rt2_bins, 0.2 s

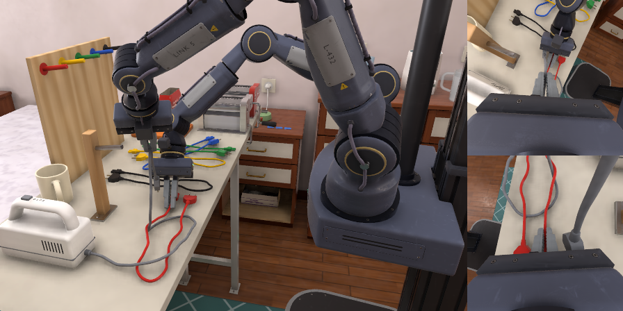R 523 154 16, -20 60 -78, 95 32 0, 5. L 515 228 218, 23 -44 -87, -88 -47 1, 5. Base. Camera 81 874 551, 31 -85 -43, -94 -34 0

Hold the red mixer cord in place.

0 128 128 128 128 128 128 254 151 116 134 128 126 111 255 128 128 128
